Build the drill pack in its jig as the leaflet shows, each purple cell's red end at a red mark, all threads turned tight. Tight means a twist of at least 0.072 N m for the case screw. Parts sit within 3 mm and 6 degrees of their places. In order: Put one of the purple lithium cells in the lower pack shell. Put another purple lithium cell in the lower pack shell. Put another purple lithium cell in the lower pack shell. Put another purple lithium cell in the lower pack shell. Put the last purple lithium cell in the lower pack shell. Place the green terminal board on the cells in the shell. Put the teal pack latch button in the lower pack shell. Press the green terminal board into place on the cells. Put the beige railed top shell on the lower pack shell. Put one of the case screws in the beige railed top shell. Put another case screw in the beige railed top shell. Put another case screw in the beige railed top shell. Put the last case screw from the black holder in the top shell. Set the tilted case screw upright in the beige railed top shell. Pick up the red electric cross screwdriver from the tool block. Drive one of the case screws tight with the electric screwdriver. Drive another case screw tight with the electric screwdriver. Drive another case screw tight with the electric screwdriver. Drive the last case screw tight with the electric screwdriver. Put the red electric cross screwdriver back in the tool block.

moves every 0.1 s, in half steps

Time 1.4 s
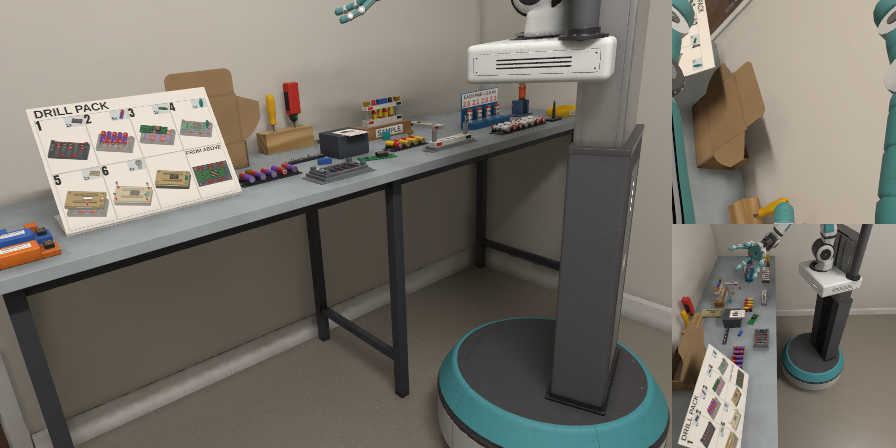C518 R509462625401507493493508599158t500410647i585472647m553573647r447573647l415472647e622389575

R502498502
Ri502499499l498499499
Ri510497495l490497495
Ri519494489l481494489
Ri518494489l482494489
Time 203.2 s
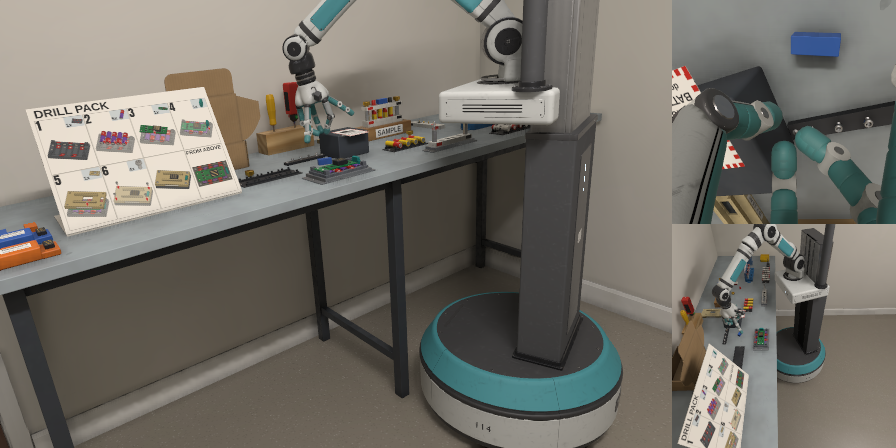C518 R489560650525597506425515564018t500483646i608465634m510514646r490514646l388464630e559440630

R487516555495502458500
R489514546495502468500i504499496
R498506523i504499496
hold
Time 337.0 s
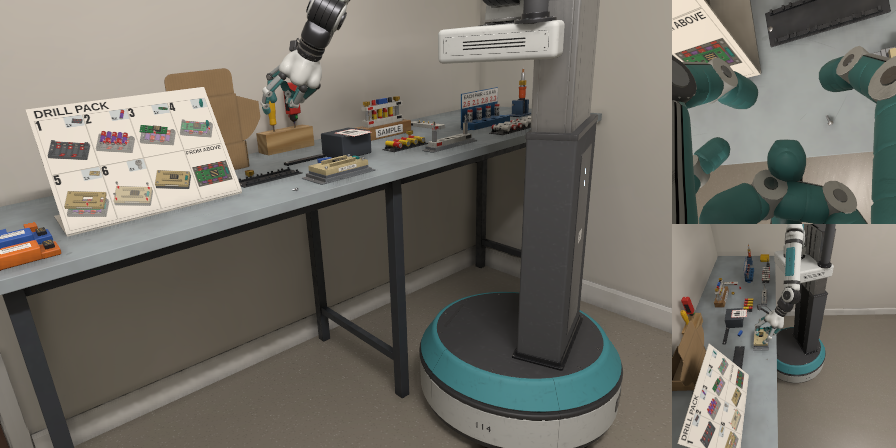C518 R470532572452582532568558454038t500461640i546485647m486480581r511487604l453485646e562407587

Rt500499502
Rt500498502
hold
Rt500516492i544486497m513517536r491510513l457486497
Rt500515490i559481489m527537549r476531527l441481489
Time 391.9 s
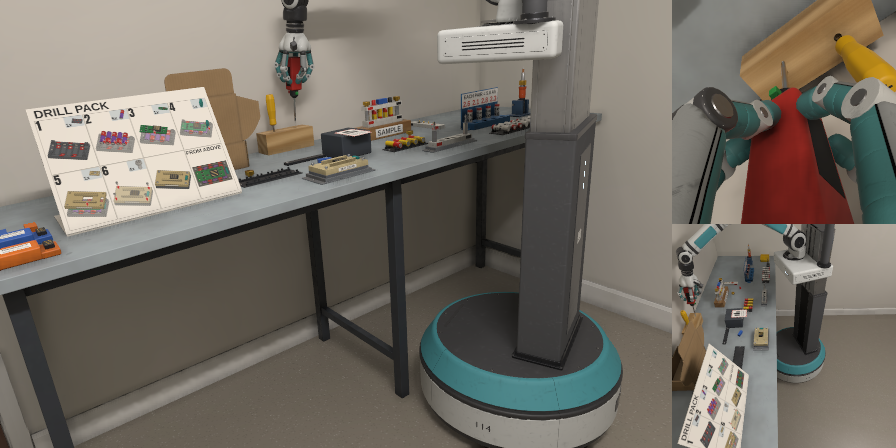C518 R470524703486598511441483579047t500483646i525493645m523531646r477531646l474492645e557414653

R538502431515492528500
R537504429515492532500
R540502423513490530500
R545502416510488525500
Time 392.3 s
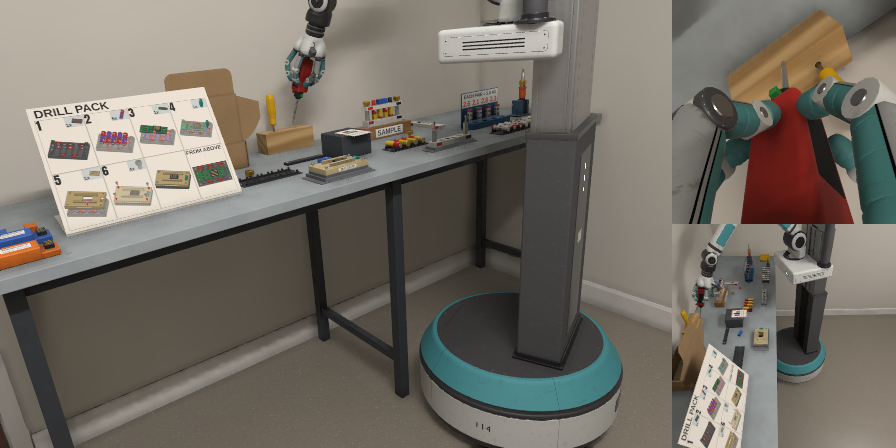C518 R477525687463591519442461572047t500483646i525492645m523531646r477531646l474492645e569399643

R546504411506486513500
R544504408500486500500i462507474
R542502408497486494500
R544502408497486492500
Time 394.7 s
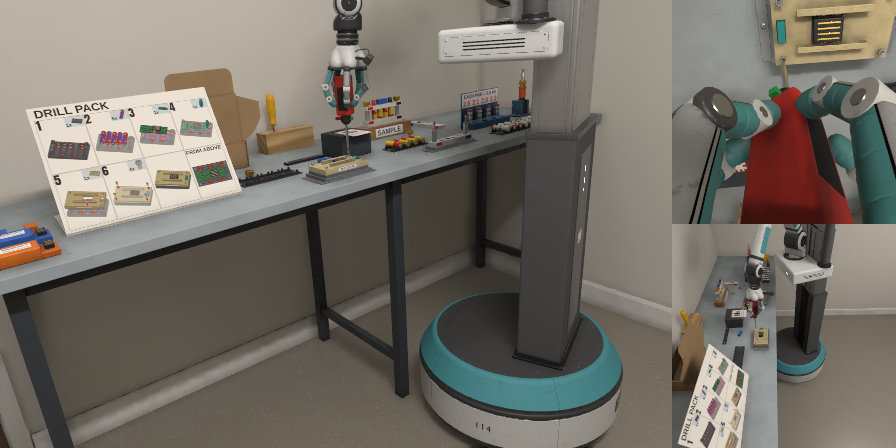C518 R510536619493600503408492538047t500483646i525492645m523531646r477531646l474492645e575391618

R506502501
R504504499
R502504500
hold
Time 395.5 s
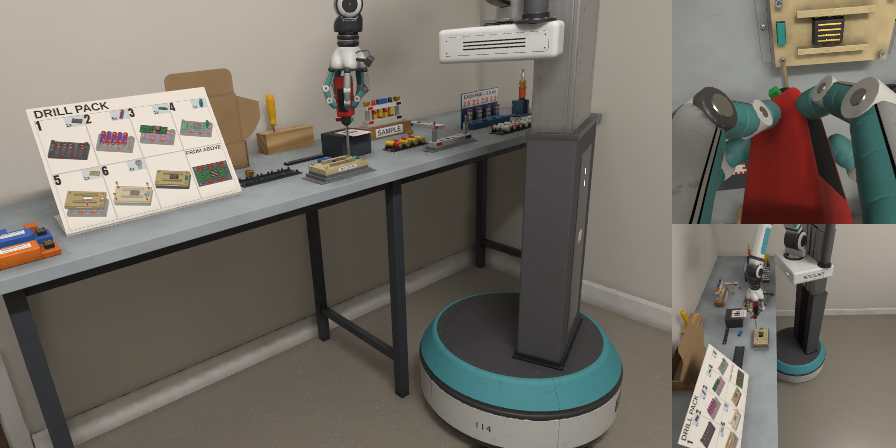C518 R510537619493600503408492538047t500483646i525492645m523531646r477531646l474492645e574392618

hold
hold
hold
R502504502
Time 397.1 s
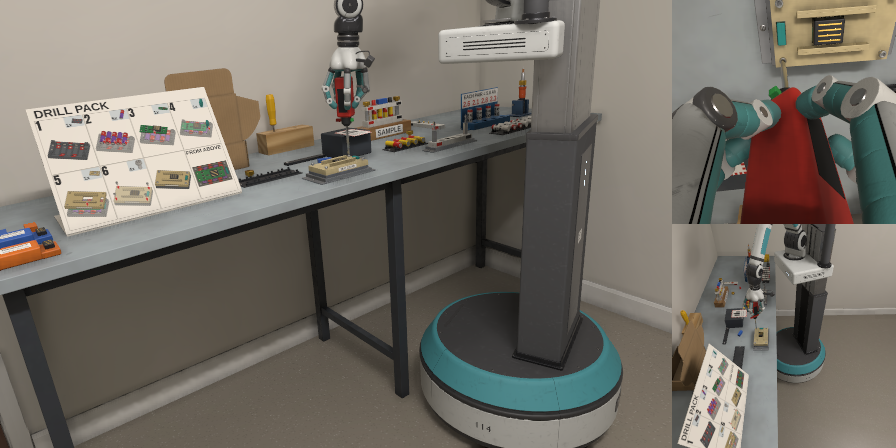C518 R510537619493600503408492538047t500483646i525492645m522531646r477531646l474492645e574392618

R502506502
hold
R504508501
hold
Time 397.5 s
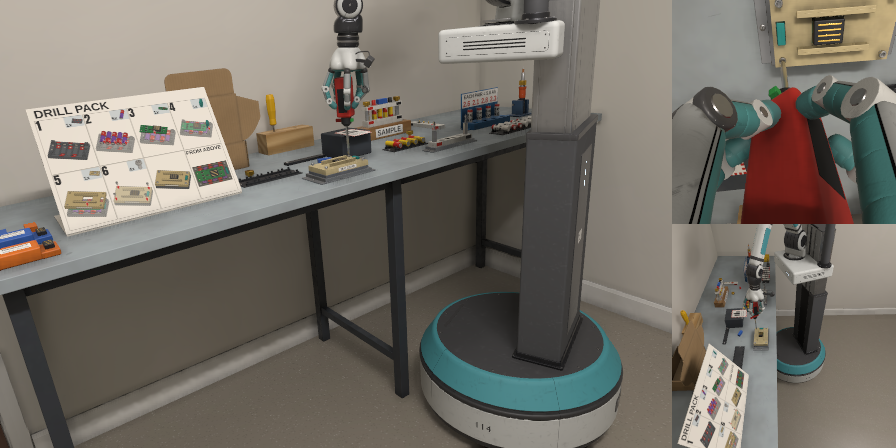C518 R510537619493600503408492538047t500483646i525492645m522531646r477531646l474492645e573392618

hold
hold
hold
hold
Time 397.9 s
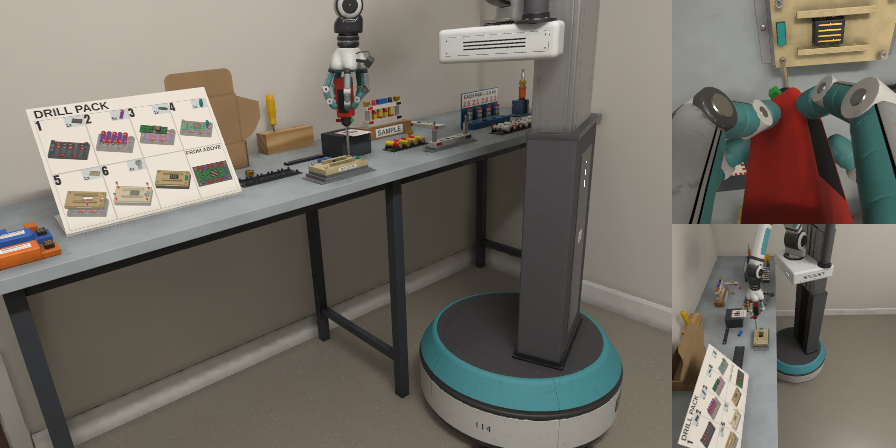C518 R510538619493600503408492538047t500483646i525492645m522531646r477531646l474492645e573392618

hold
Ri462505473r529470476
hold
hold
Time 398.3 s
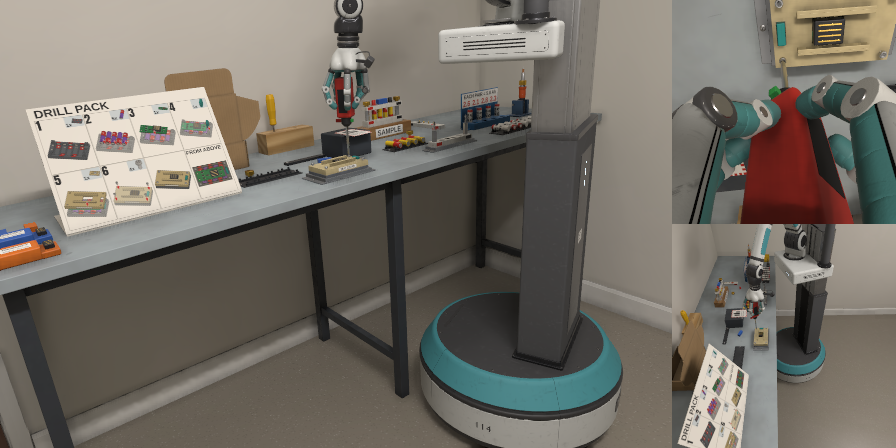C518 R510538619493600503408492538047t500483646i525492645m522531646r477531645l474492645e573392618

hold
hold
hold
hold
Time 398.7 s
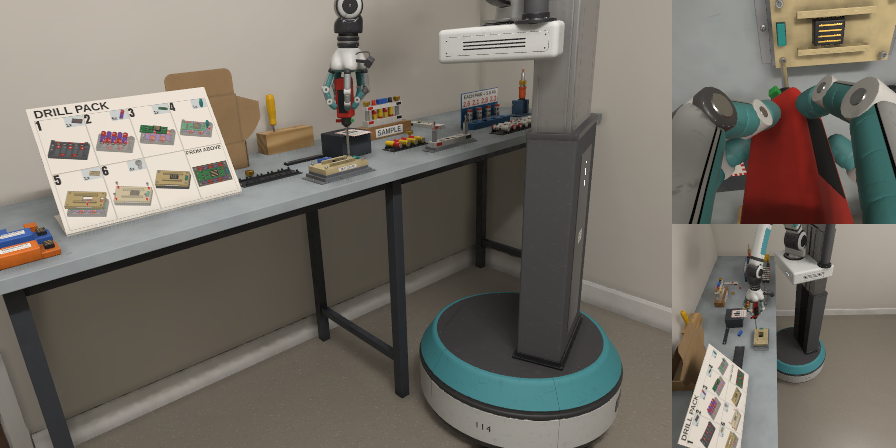C518 R510538619493600503408492538047t500483646i525492645m522531646r477531645l474492645e573392618

hold
hold
hold
hold
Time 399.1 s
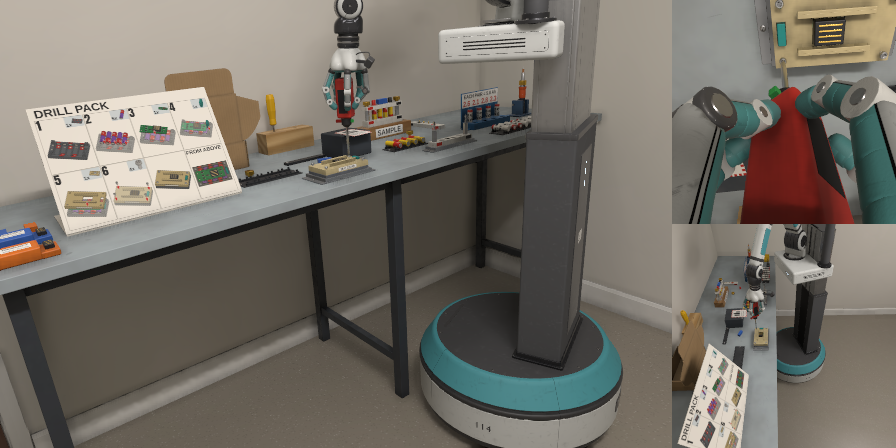C518 R510538619493600503408492537047t500482646i525492645m523531646r478531645l474492645e573392618

hold
hold
hold
hold
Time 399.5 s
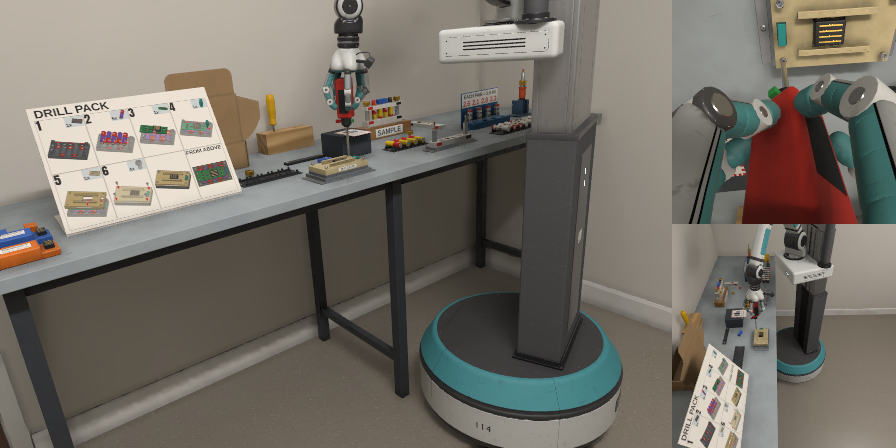C518 R510538619493600503407492537047t500482646i525490645m525529646r480533645l474493645e573392618

Rt500526483i462507473m468473477r525468477l538503474
hold
Ri463510473m465475477r521466478l539500474
Ri463511473m464476477l539499474
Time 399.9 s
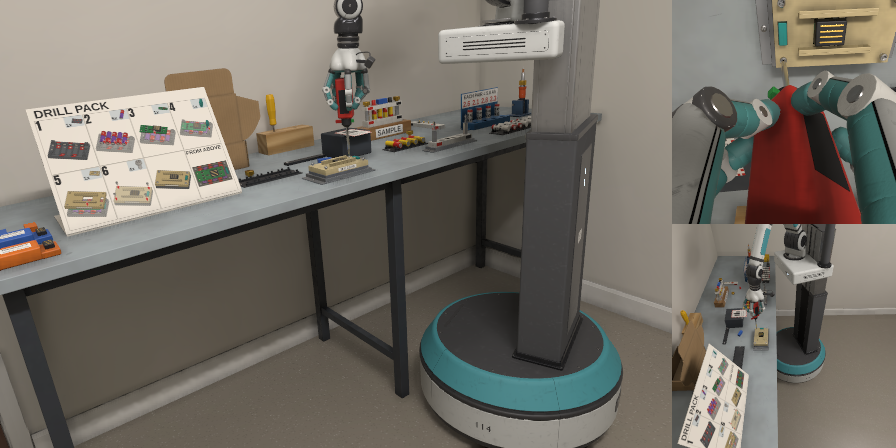C518 R510538619493600503407492536047t500482646i524488645m528527645r483534645l474495645e573392618

hold
Ri464513473m462478477r519465478l540497473
R502502502500502500500
R502500502500494500500t501526482m461478477r518464478l540496473
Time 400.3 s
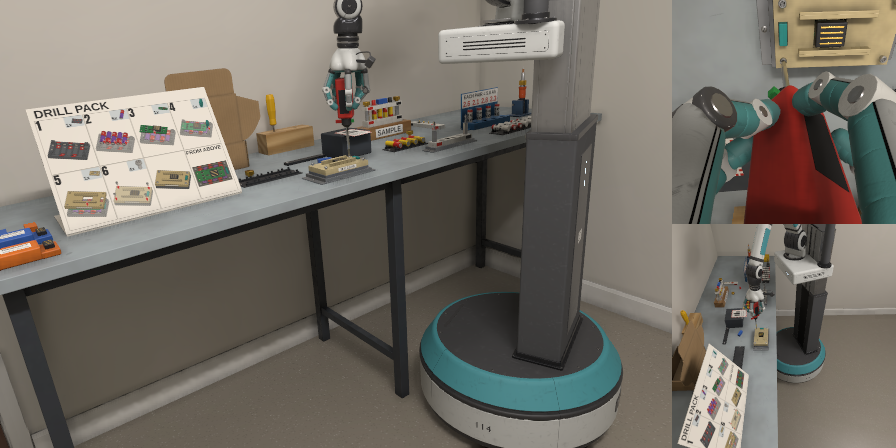C518 R510538618493600503406493534047t500482646i525489645m526528646r482533645l474494645e573392618

R505496503502488502500
hold
hold
R505494503500494500500
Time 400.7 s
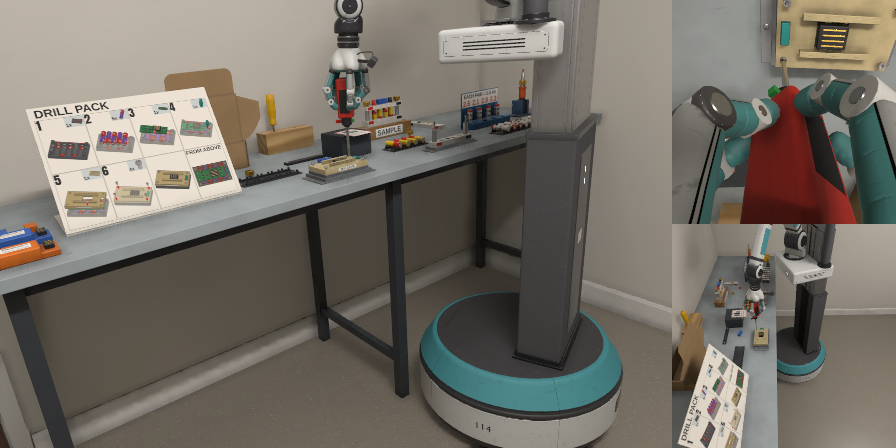C518 R510538619493600503404492526046t500482646i525490645m524530646r479531645l474491645e573392618

R505492503500482500500t501527482i464512474m464477477l540499474
R503492504500480502500
R503492506500480502500t501527482i463510473m468475477l539503473
R503492506500480502500
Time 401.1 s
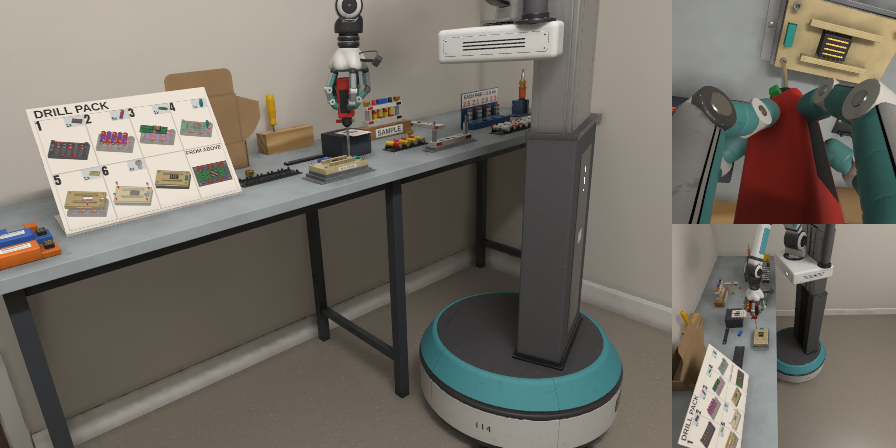C518 R510538619493600501401493508047t500482646i525494645m517533645r472527645l474487646e574392619

R503492504500478502500i463506473m473472478r529471477l539506473
R503492504500478502500i463504474m476471479r532473477l538508473
R503494504500478502500i463502474m479470479r534475477l538511473
R502494502500476502500m480469480r536476477l538512473
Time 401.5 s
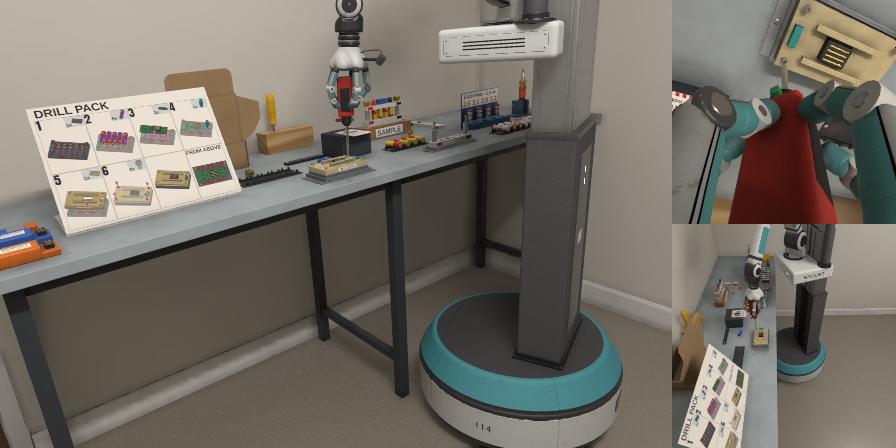C518 R510537620492600500401492490047t500482646i525495645m515533645r470526645l474486646e574391619

R502496502502478500500i463501474m481469480l538513473
R502494502502486500500
R504490501i462501474m479469480r535475477
hold
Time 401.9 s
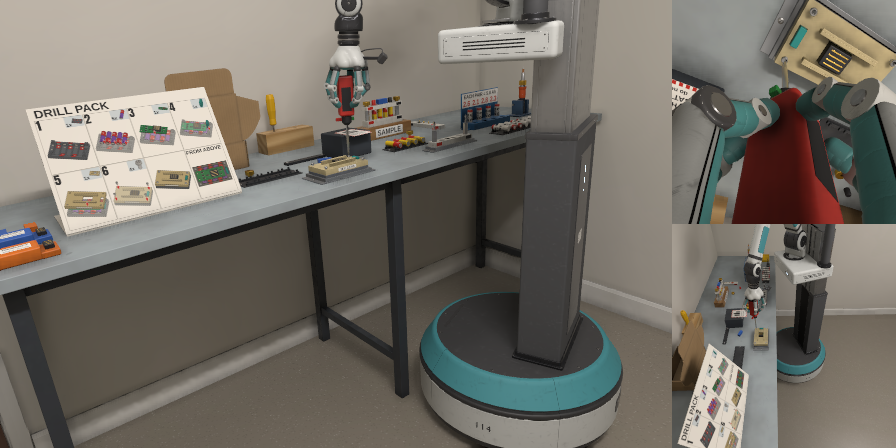C518 R510536620492600500402492481046t500481646i525492645m519531645r474528646l474489646e575391619

hold
hold
hold
R502496500
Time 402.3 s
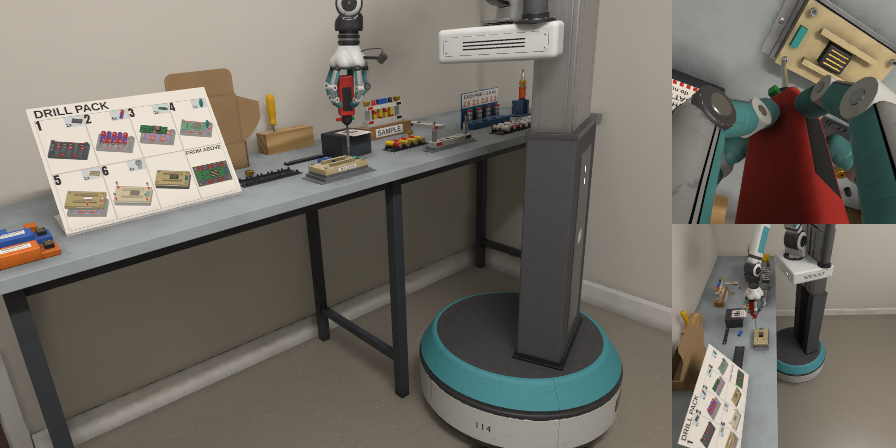C518 R510536620492600500402492482046t500481646i525491645m521530646r476529646l474490646e575391619

R502496500
R502498500t499528482i461503473m475471479r531473477l538510473
hold
R502496500
hold
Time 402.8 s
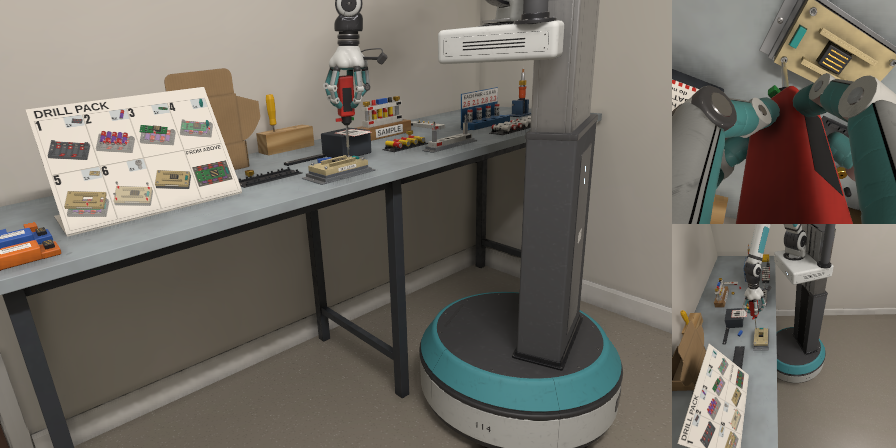C518 R510537620492600500402492482046t500481646i525490646m523529646r478530645l474491646e575391619

hold
R502488502m471473479r528472478l539507473
R506480497
R521474476498496500500t499528481i461506472r527471478
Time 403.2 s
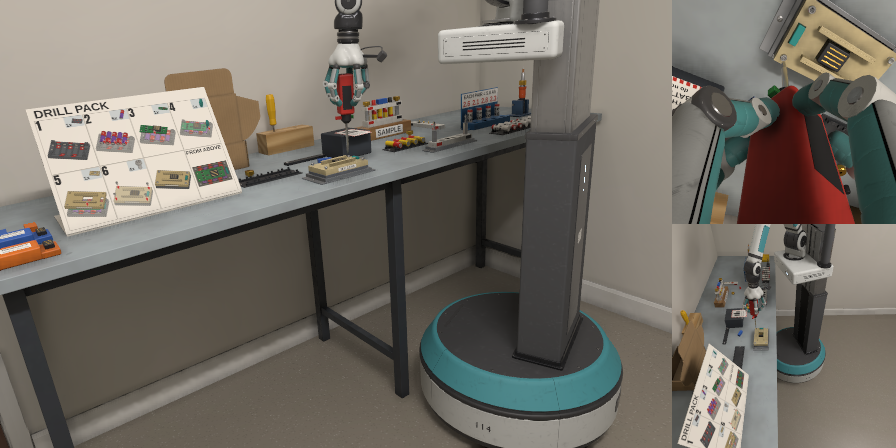C518 R510535619492600500402492482046t500481646i525489646m524529646r479531645l474491646e576390619

R539474453498494500500
R545476442500492500500
R542480445500490500500
R525492468t499528481i462507472m470474478l539506472
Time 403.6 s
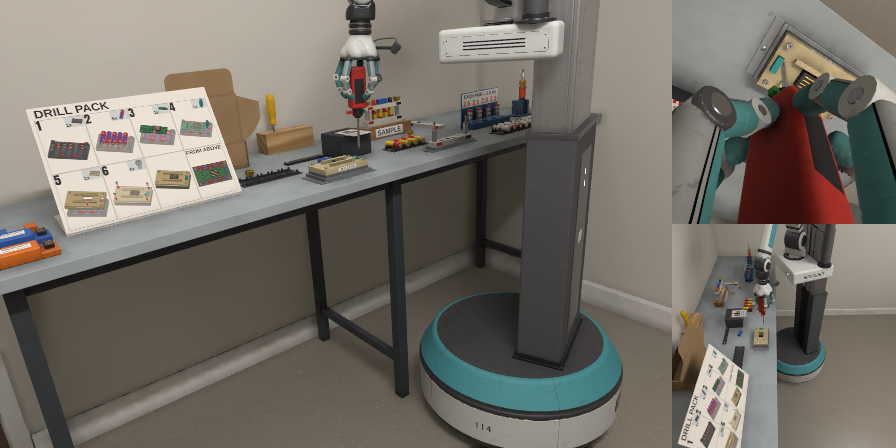C518 R519530608492600499403492476046t500481646i525489646m524529646r479531645l474491646e585386615

R511502490
R502504502
hold
hold
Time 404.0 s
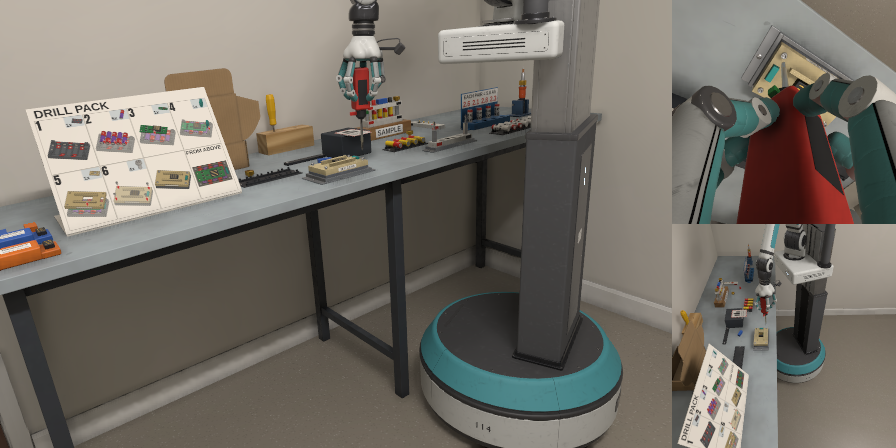C518 R520531607492600499403492475046t500481646i525490646m523529646r478530645l474491646e584386615

hold
R502512498r526471478l539506472
R499526496
R499522496
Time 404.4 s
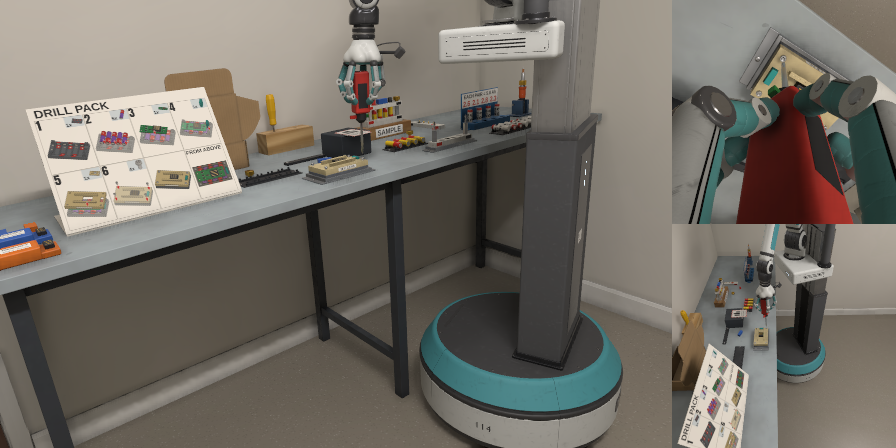C518 R519535606493600499403492475046t500481646i525490646m523529646r478530645l474491646e581388614

R502508500
R504504501500500500500m471474479
R504504501
R502504500
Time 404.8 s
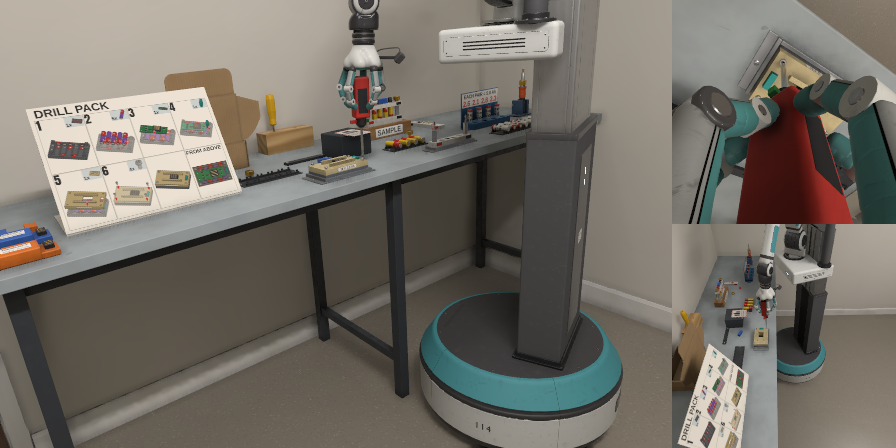C518 R519537606493600499403493475046t500481646i525490646m522529646r477530645l474490645e579389614

R502504500
hold
R502504502
hold
